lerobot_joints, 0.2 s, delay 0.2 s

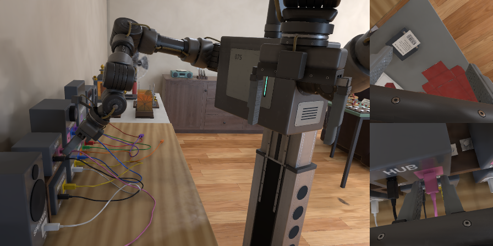R joints 102 12 -124 94 -67 -31 12, 666 -192 184, 63 -23 -74, -34 -94 0, 28. L joints 152 50 -133 117 -83 37 165, 414 397 414, 0 0 -100, -34 94 0, 110. Torso joints 781. Base. Camera 768 669 534, -49 -82 -29, -86 50 6
{"right_j1.pos": 102.2, "right_j2.pos": 12.5, "right_j3.pos": -123.9, "right_j4.pos": 93.7, "right_j5.pos": -66.5, "right_j6.pos": -31.4, "right_j7.pos": 12.2, "right_grip.pos": 25, "left_j1.pos": 152.3, "left_j2.pos": 49.8, "left_j3.pos": -132.6, "left_j4.pos": 116.9, "left_j5.pos": -83.4, "left_j6.pos": 36.5, "left_j7.pos": 164.6, "left_grip.pos": 100, "t1.pos": 781.3, "forward.pos": 0.0, "left.pos": 0.0, "turn_left.pos": 0.0}

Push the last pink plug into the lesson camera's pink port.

{"right_j1.pos": 104.8, "right_j2.pos": 10.3, "right_j3.pos": -122.3, "right_j4.pos": 102.3, "right_j5.pos": -73.5, "right_j6.pos": -31.3, "right_j7.pos": 22.8, "right_grip.pos": 25, "left_j1.pos": 152.5, "left_j2.pos": 50.0, "left_j3.pos": -132.6, "left_j4.pos": 117.0, "left_j5.pos": -83.5, "left_j6.pos": 36.6, "left_j7.pos": 164.6, "left_grip.pos": 100, "t1.pos": 781.1, "forward.pos": 0.2, "left.pos": 0.0, "turn_left.pos": 0.0}
